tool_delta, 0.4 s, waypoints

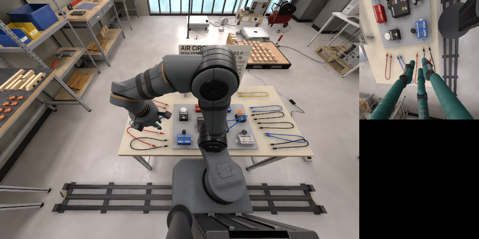R -112 530 308, 12 96 23, 57 12 -81, 24. Base. Head 0 57. Camera 816, 0 84 54, 100 0 0

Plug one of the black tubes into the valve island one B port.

R501502518482500452500 B500500500
